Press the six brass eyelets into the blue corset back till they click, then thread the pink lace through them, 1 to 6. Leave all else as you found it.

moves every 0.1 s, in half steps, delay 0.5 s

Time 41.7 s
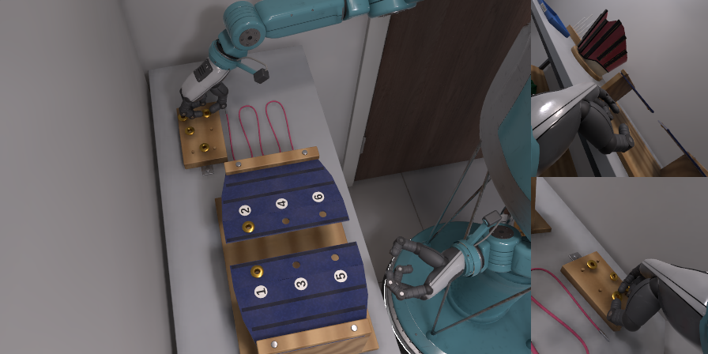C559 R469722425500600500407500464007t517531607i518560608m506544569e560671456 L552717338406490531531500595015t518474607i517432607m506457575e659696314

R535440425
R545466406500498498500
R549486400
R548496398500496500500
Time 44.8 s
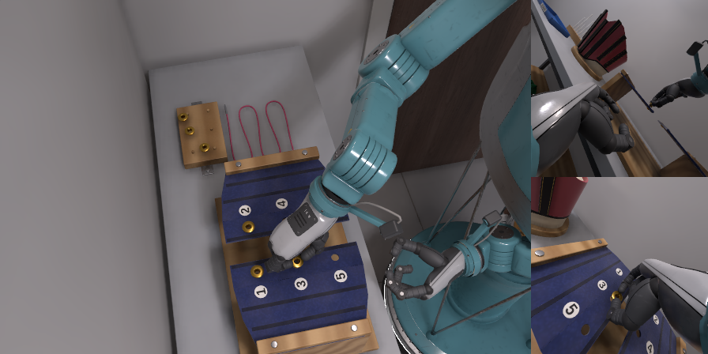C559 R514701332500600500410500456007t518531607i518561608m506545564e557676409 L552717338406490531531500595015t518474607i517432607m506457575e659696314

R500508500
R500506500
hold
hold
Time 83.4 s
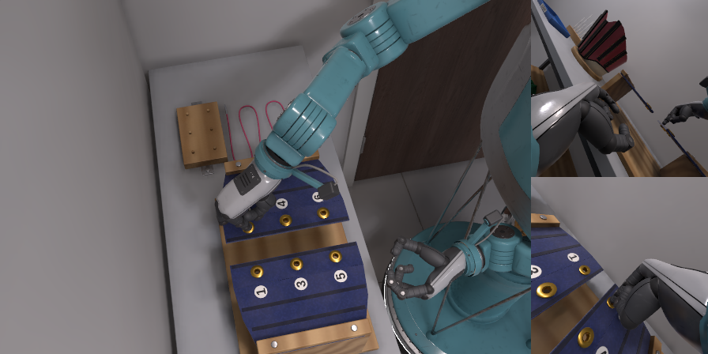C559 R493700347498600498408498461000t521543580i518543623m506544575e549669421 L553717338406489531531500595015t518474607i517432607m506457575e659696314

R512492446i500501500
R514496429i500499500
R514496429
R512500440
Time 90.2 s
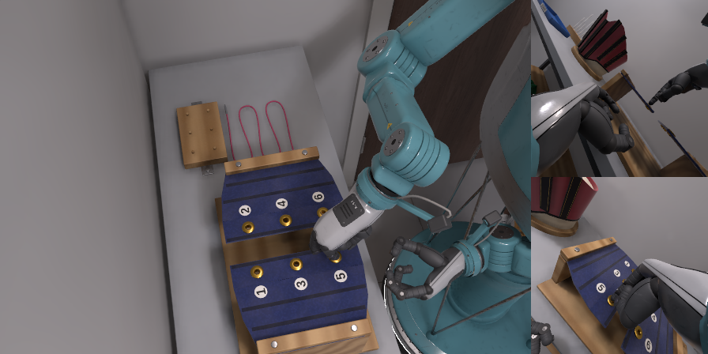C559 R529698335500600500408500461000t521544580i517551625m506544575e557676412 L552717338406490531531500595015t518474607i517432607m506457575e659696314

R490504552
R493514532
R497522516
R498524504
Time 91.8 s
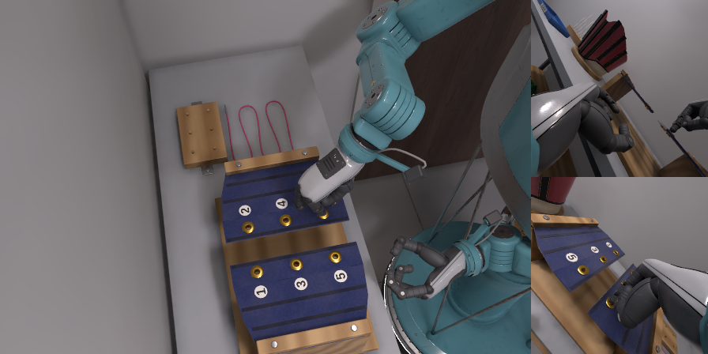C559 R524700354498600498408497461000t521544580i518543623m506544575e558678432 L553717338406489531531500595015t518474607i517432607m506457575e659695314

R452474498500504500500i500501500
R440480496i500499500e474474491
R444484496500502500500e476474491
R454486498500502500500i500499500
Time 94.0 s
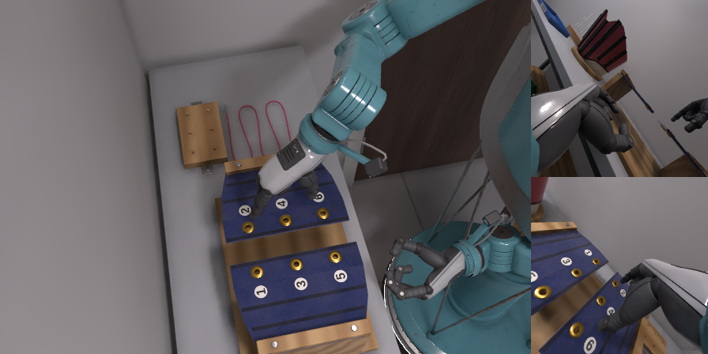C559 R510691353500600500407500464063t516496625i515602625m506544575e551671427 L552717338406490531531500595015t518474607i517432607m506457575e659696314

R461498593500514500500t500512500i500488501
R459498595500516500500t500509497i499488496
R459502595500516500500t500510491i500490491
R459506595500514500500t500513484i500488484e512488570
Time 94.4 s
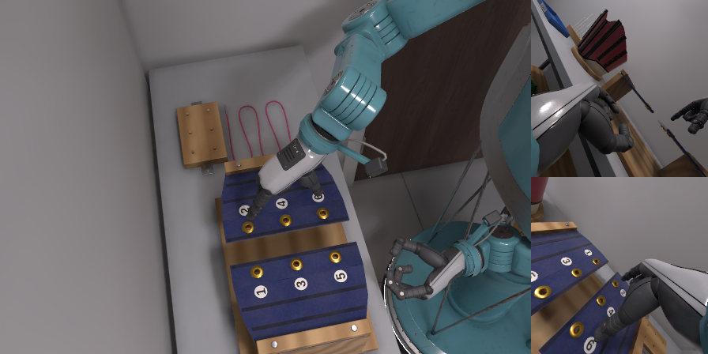C559 R509691355500600500406500465069t515491624i515605624m506544575e551671429 L552717338406489531531500595015t518474607i517432607m506457575e659696314

R459512597500514500500t500510486i501489486
R461520595500516500500t501510491i501490492
R463526593500516500500t501511496i501490497
R463534591500516500500t501510498i501489499
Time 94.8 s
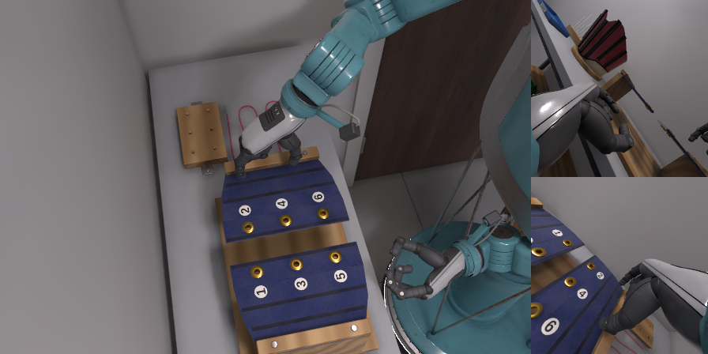C559 R501691375500600500403500475044t515506621i515587621m506544575e553670443 L552717338406490531531500595015t518474607i517432607m506457575e659696314

R465542591500516500500t501510499i501488500
R467548589502516500500t501506500i501490500
R469552585502516502500t501504500i501495500
R469554581500514502500t500505500i500496500
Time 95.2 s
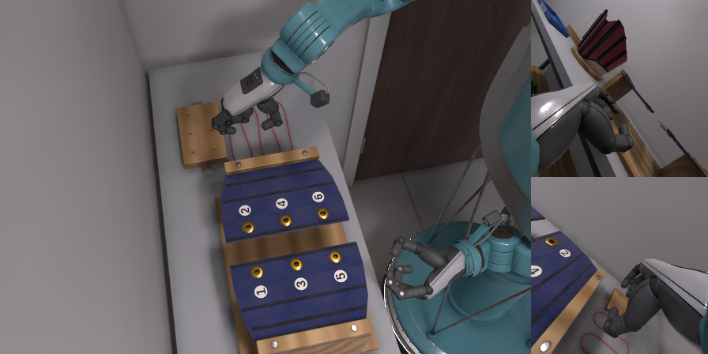C559 R494694393500600500401500484026t516518607i516574608m506544575e556669453 L552717338406490531531500595015t518474607i517432607m506457575e659696314

R473552575500512500500t500501500i500498499
R476544565500512500500t500498499i501495498m500500498e513496518
R482536551500510502500t500501500i500499500m501500500e508496512
R487526536500508502500t500500499
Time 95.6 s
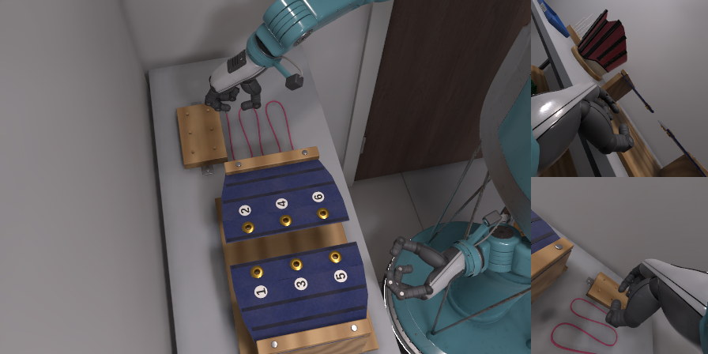C559 R486704414500600500400500497008t518530607i518561608m506544574e563668464 L552717338406490531531500595015t518474607i517432607m506457575e659696314

R495514518t500503499i500499499m500500499
R498504506t500503500i500501500m499500500
Rt500501500i500499499
Rt500501501i500501501m500500501
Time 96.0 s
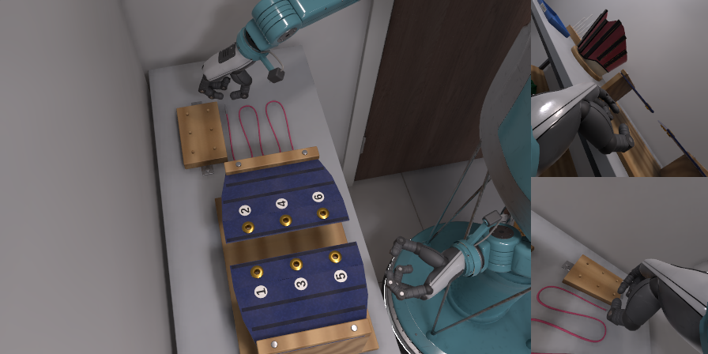C559 R481714427500600500400500505005t517531606i519558607m506544573e565667468 L552717338406490531531500595015t518474607i517432607m506457575e659696314

Ri500499500
Rt504502501i499503503m500500501
Rt524513501i498520510m499502517
Rt541529494i499553509m498527545
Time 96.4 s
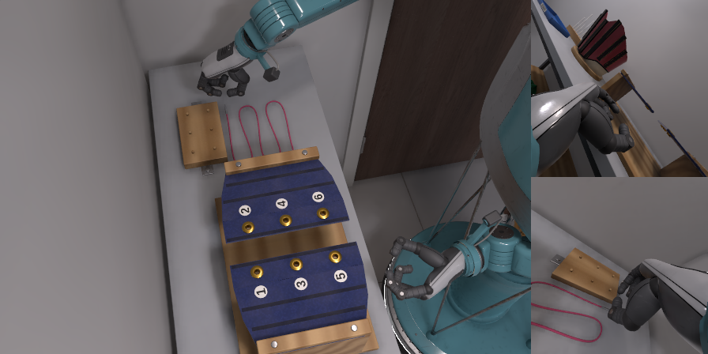C559 R480716430500600500400500507002t517534606i519558607m506543574e566668468 L552717338406490531531500595015t518474607i517432607m506457575e659696314

Rt541544482i507573491m497578544
Rt522551471i506557483m499605508
Rt500543471i509531481
Rt489527480i505512489
Rt491511492i502502499m501507493
Rt497495504i494479518m500481513
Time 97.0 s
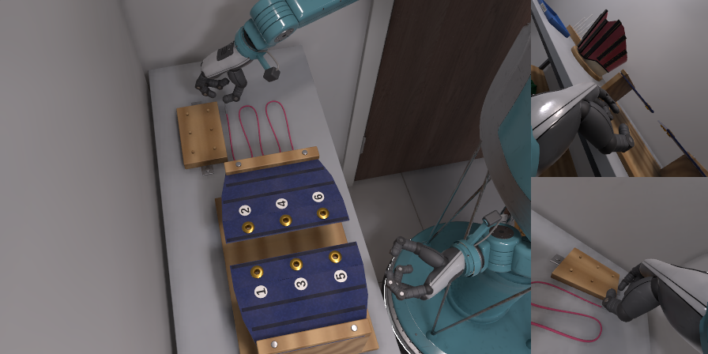C559 R480716430500600500400500507009t550552606i516596620m505555609e566668468 L552717338406490531531500595015t518474607i517432607m506457575e659696314

Rt495478513i491445530m499428518
Rt484464513i492419522m501401484
Rt471455503i497434508m503421456
Rt472465495i500463498m503466455
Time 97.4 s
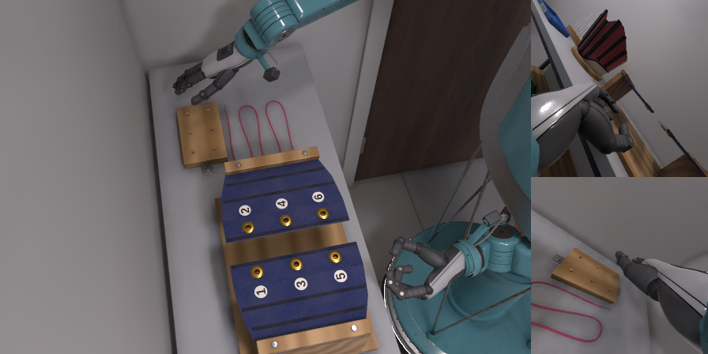C559 R480716430500600500400500507031t562600576i526641600m504650606e566668468 L552717338406490531531500595015t518474607i517432607m506457575e659696314

Rt482478495
Rt491490497i500495499m500499492
Rt497497498
R498512504500502500500t497497498i501495499
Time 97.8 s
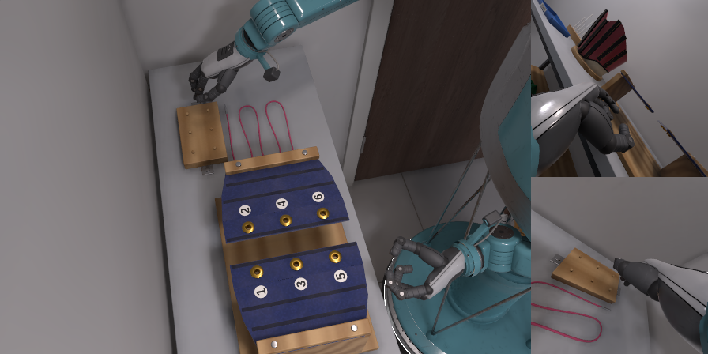C559 R480716430500600500400500507000t547576588i516575629m504560609e566668468 L552717338406490531531500595015t518474607i517432607m506457575e659696314

R494534510500504500500
R494550514500506498500
R494550512500506500500
R496540508
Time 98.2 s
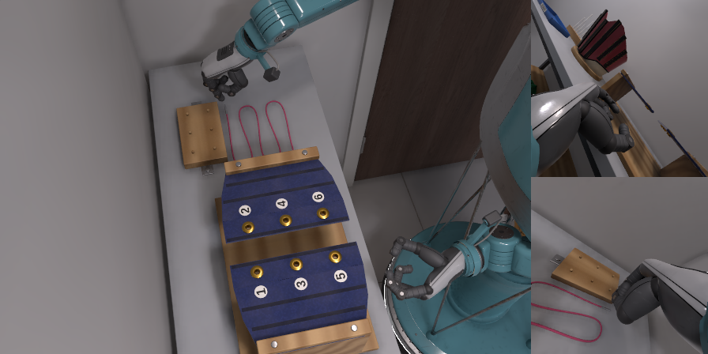C559 R480716430500600500400500507000t524547582i516553626m506544576e566668468 L552717338406490531531500595015t518474607i517432607m506457575e659696314

R498532504500502500500
R500522502
R500516500
R500510506
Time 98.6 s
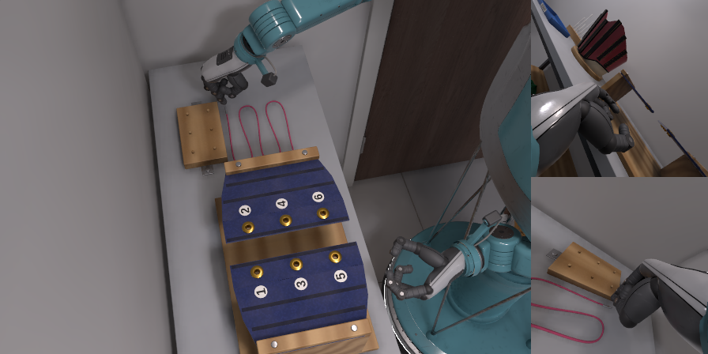C559 R479723432501600500401501510000t521544580i517547624m506544574e567670466 L552717338406490531531500595015t518474607i517432607m506457575e659696314

R503506516
R503502524
R505502528
R505502528
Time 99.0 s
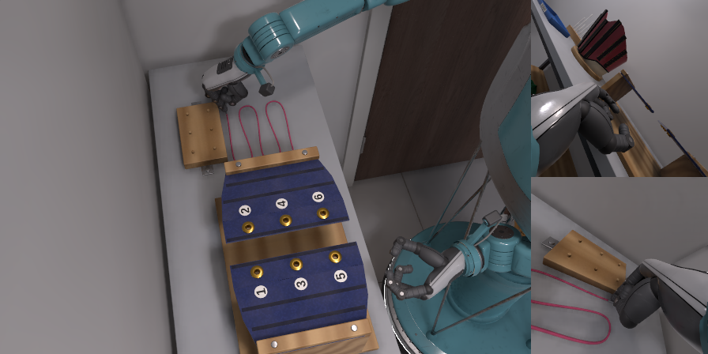C559 R479729433500600500401500512000t521544580i517547624m506544574e567672464 L552717338406490531531500595015t518474607i517432607m506457575e659696314

R503500526
R503500526
R503500526
R503494520
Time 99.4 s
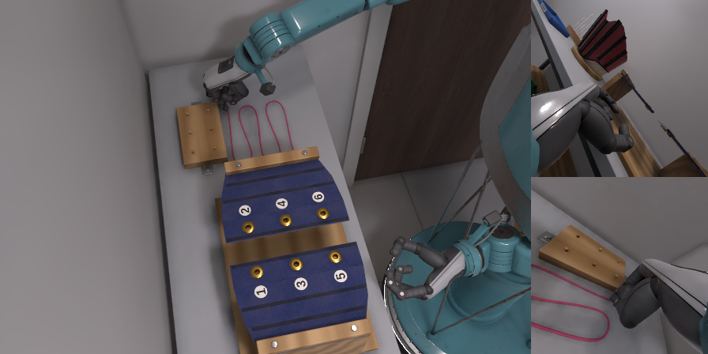C559 R479730436500600500401500512000t521544580i518547624m506544574e568671467 L552717338406490531531500595015t518474607i517432607m506457575e659696314

R502484512
R500474502500502500500
R502468496500504500500
R502462492500510500500
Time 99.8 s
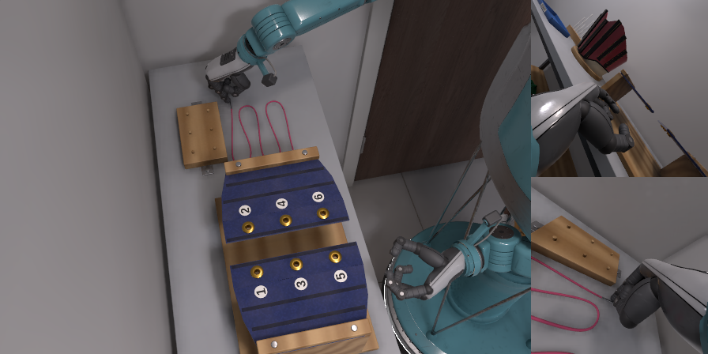C559 R480730442500600500401500512000t521544580i518547624m506544574e570670470 L552717338406490531531500595015t518474607i517432607m506457575e659696314

R502458490500516500500
R502458488500518500500
R504464488500518500500
R502476492500512500500
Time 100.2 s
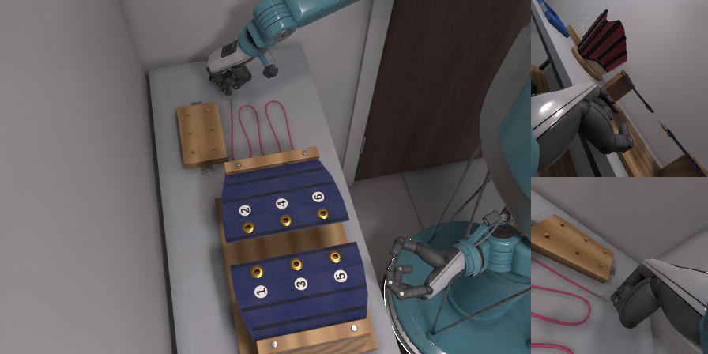C559 R480726444500600500401500513000t521544580i518547624m506544574e570668472 L552717338406490531531500595015t518474607i517432607m506457575e659696314

R500490496500506500500
hold
hold
hold
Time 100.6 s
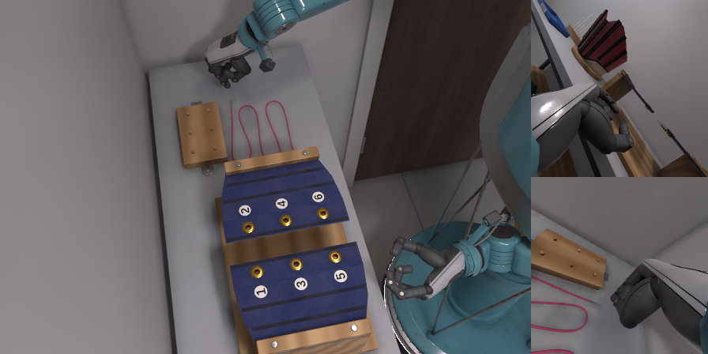C559 R481718441500600500403500523000t521544580i518547624m506544574e569667471 L552717338406490531531500595015t518474607i517432607m506457575e659696314

Rt500501505i499510503
Rt498491529i498523504
Rt495467543i497542503
Rt495449535i499548497
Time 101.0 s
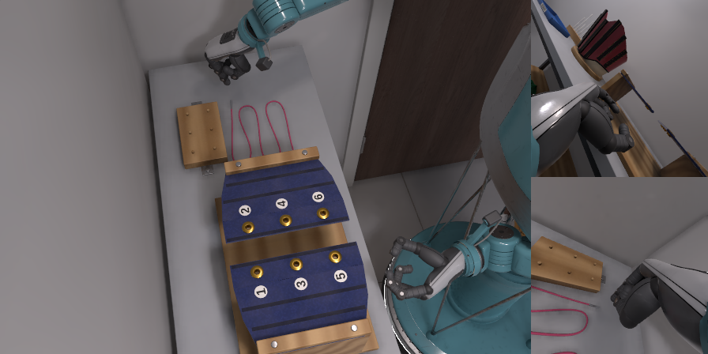C559 R481716441500600500404500527000t521544580i518547624m506544574e569668471 L552717338406490531531500595015t518474607i517432607m506457575e659696314

Rt497455515
Rt499473500i501518496
Rt499488497i500506498
hold
Rt500505501i500498501
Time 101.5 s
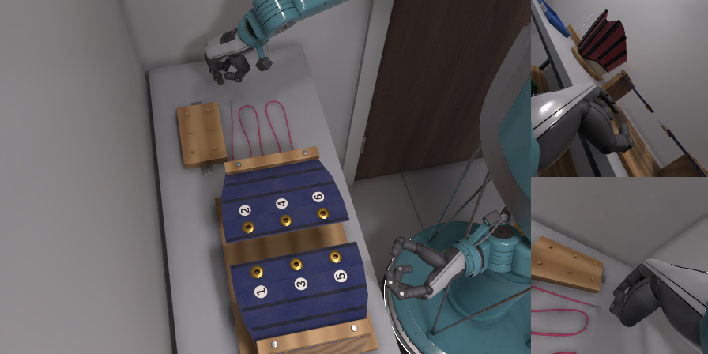C559 R481716441500600500404500527020t518527618i515579629m506544574e569668471 L552717338406490531531500595015t518474607i517432607m506457575e659696314

R502502496500506500500t500512501i500493501e496498498
R502506492500514500500t500515500i500488501
R502508490500518500500t500512495i500487498
R504510490500520500500t500511489i500489492
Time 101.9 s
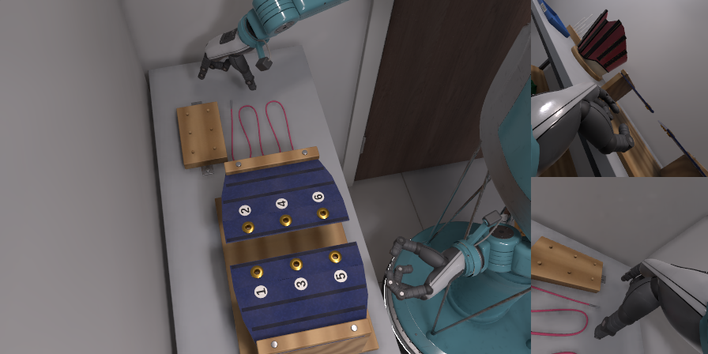C559 R481716441500600500404500527070t515489623i515605624m506544574e569668471 L552717338406490531531500595015t518474607i517432607m506457575e659696314

R504510490500522500500t500511484i500488484
R502510488500522500500t500510487i500489485
R502510488500522500500t501512492i501490490
R502510488502522500500t501510497i501490497
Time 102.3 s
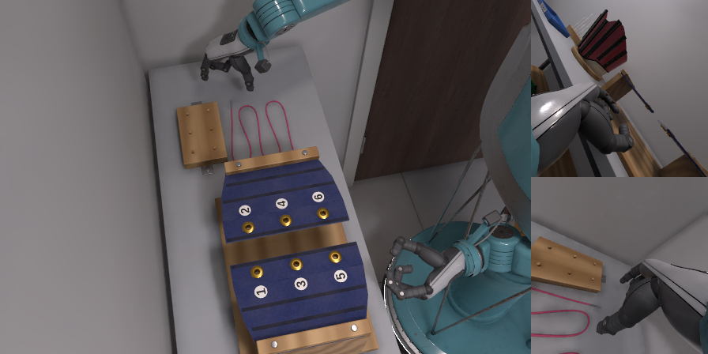C559 R481716440500600500405500532055t516500624i515596626m506544574e568668470 L552717338406490531531500595015t518474607i517432607m506457575e659696314

R502510488502520500500t501511499i501490499
R502510490500520500500t501508500i502488500
R504510490500520500500i501493500
R504508490500520500500t500503500i500495500
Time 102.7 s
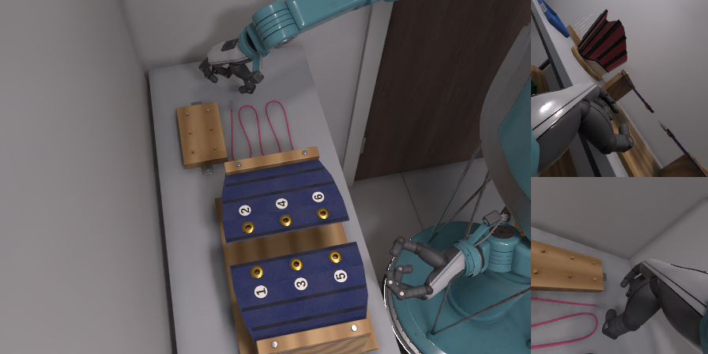C559 R482718437500600499412500547029t516516608i516577609m506544574e566672464 L552717338406490531531500595015t518474607i517432607m506457575e659696314

R502506492500516500500t500505500i500497500
R500506494500512500500t499496499i500497499
R500504496t500498500i500498500
Rt500502500
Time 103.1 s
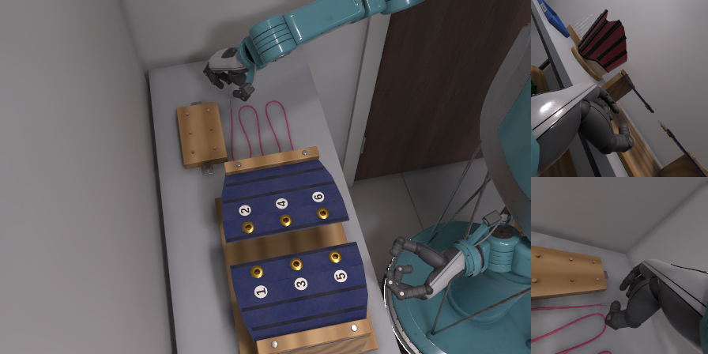C559 R482720435500600500420500560011t517528607i518564608m506544574e565674458 L552717338406490531531500595015t518474607i517432607m506457575e659696314

Rt501503500
Rt500504500
Rt500501499i500498499
R500512502i500499500
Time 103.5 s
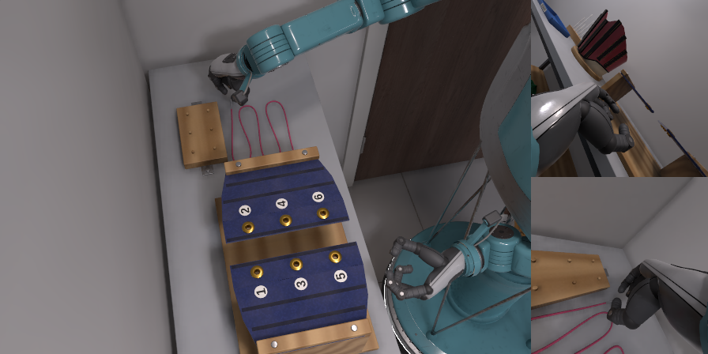C559 R482722434500600500426500568006t517531607i518561608m506544574e564675455 L552717338406490531531500595015t518474607i517432607m506457575e659696314

R500534502t500502499i500497499m500500499
R500548500t500501500i500501500m500500501
R500546500t500501501i500501500m500500501
R500538498
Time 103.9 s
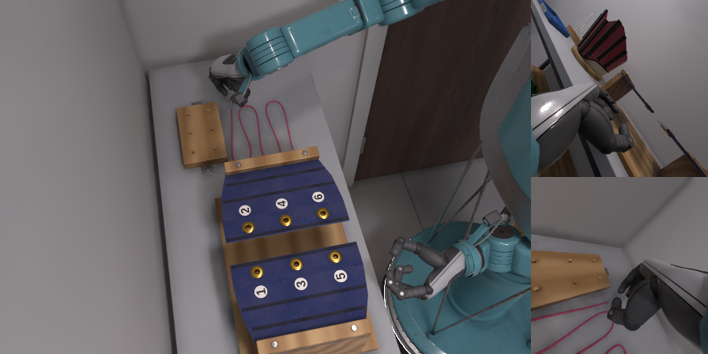C559 R482722433500600500427500568004t517533606i518560608m506544574e564675455 L552717338406490531531500595015t518474607i517432607m506457575e659696314

R500530500500500500500
R500522500
R500516500
R502512500
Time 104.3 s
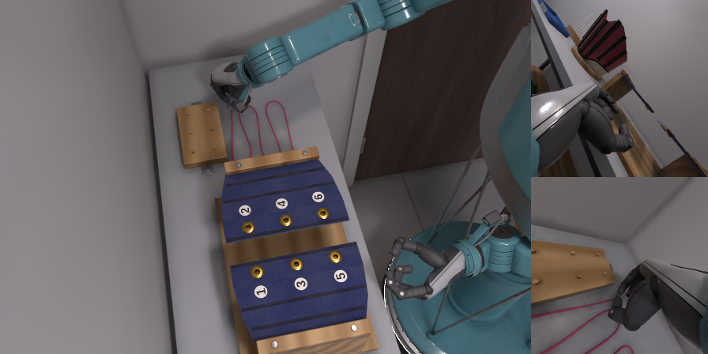C559 R482730434500600500427500568002t517534606i518559608m506543574e565677453 L552717338406490531531500595015t518474607i517432607m506457575e659696314

R502510500
hold
Rt501500500i500500501
hold
